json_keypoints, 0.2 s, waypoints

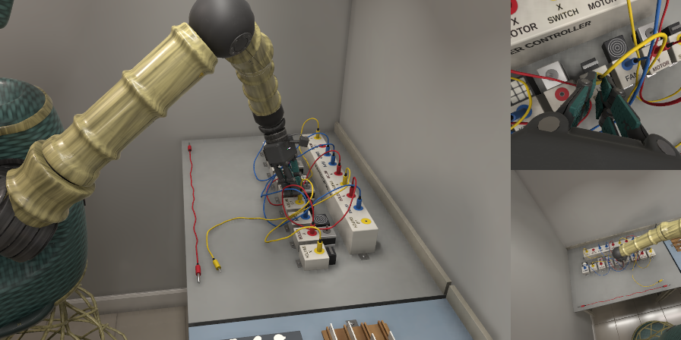R 754 -57 77, 20 -35 -92, -83 -56 3, 11. Base. Camera 175 -1055 810, 36 78 -51, 91 -42 1
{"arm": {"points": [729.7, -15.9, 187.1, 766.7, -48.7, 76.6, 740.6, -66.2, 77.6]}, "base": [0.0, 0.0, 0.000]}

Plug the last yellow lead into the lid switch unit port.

{"arm": {"points": [729.2, -15.4, 166.5, 761.2, -51.2, 56.0, 744.6, -62.3, 56.6]}, "base": [0.8, 0.0, 0.000]}
